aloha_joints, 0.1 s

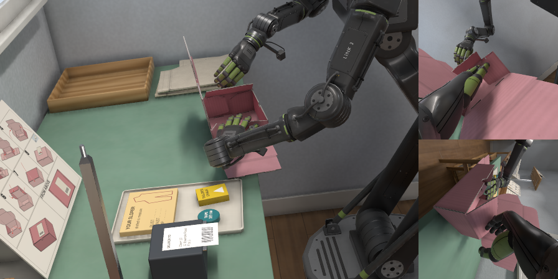R joints 14 48 -45 123 24 -35 -44, 444 -119 890, 79 -3 -61, 4 100 0, 43, tips 15 18 125, 21 76 126, 4 75 125, -12 77 121, -27 79 109. L joints 32 27 -42 54 114 -82 -109, 415 113 769, -11 -53 -84, 20 82 -54, 30, tips 58 -103 74, 31 -142 98, 4 -153 102, -17 -145 98, -40 -116 92. Torso joints 470. Base. Camera 417 1632 1598, 5 -89 -46, -99 1 -14
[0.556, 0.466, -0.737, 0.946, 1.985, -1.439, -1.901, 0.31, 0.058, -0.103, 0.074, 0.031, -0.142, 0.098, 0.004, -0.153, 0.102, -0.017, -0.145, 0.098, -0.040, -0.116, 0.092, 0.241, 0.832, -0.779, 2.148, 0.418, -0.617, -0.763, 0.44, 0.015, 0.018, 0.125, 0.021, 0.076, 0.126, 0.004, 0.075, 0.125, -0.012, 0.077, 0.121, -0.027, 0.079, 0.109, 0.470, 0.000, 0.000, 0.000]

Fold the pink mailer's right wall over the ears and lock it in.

[0.549, 0.470, -0.743, 0.959, 1.969, -1.418, -1.898, 0.15, 0.054, -0.104, 0.074, 0.031, -0.138, 0.103, 0.004, -0.153, 0.102, -0.017, -0.145, 0.098, -0.040, -0.118, 0.091, 0.268, 0.828, -0.803, 2.147, 0.442, -0.619, -0.781, 0.45, 0.015, 0.018, 0.125, 0.022, 0.077, 0.125, 0.004, 0.075, 0.125, -0.012, 0.076, 0.121, -0.027, 0.079, 0.109, 0.469, 0.000, 0.000, 0.000]
